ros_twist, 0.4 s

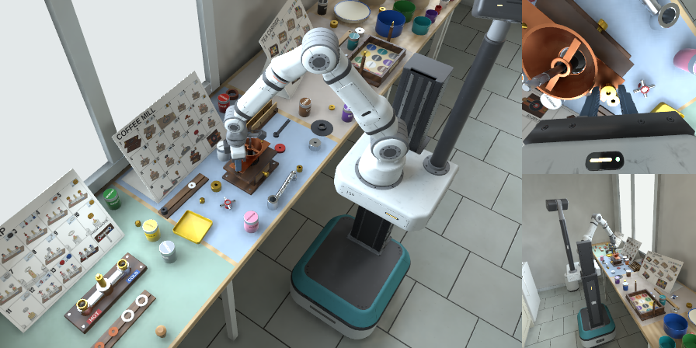R 301 -429 122, 0 -1 -100, 71 71 0, 31. Base. Camera 1116 265 1410, -50 -36 -78, -59 81 0

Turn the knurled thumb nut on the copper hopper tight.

twist: {linear: {x: 0.000, y: 0.000, z: 0.007}, angular: {x: 0.00, y: 0.00, z: 1.21}}
gripper: {position: 0.031}
cmd_vel: {linear: {x: 0.000, y: 0.000}, angular: {z: 0.000}}
